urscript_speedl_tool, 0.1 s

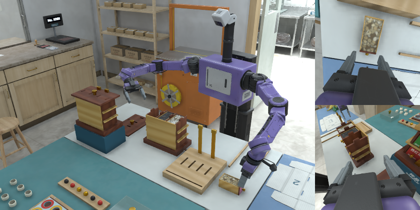R -154 782 1678, 37 51 -77, -90 0 -44, 94. L 376 929 1072, -17 98 13, 61 0 79, 66. Base. Camera 1009, -1 44 90, 100 3 0

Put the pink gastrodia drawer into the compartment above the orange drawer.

speedl(in_tool([0.000, 0.000, 0.000, 0.00, 0.00, 0.00]), a=5) # right
rq_move(0) # right
speedl(in_tool([0.003, 0.001, 0.103, 0.00, 0.00, 0.00]), a=5) # left
rq_move(75) # left
set_base([0.000, 0.000, 0.00])
